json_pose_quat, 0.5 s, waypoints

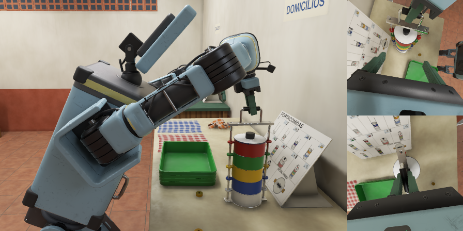R 528 -15 354, 24 -1 -97, -1 -100 0, 15. L 518 127 373, 0 -53 -85, -100 0 0, 100. Base. Camera 189 -928 580, 7 97 -25, 100 -7 0
{"right": {"position": [0.528, -0.015, 0.354], "rotation": [0.002, 0.993, -0.005, 0.122], "gripper": 0.015}, "left": {"position": [0.518, 0.127, 0.373], "rotation": [0.195, 0.681, -0.679, 0.195], "gripper": 0.100}, "base": [0.000, 0.000, 0.000]}

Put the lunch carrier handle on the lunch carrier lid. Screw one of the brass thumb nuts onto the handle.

{"right": {"position": [0.529, -0.015, 0.347], "gripper": 0.000}, "left": {"position": [0.518, 0.127, 0.372]}}
